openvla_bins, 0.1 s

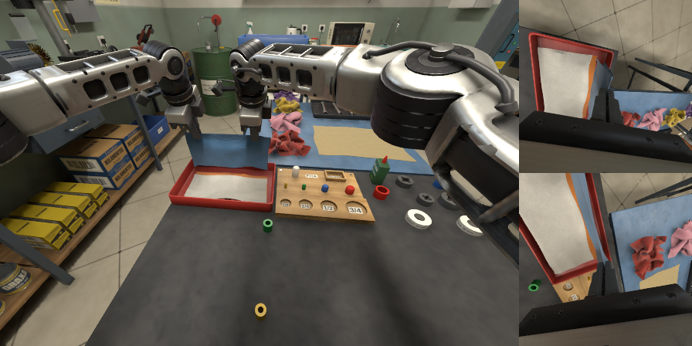R -13 -105 555, 3 52 85, 10 -85 52, 2. L -182 -114 569, 4 52 85, 10 -85 52, 2. Base. Head 0 39. Camera 437, 0 -78 -63

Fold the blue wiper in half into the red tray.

128 130 133 128 128 128 0 129 130 134 128 128 128 0 128 128 128 128 128
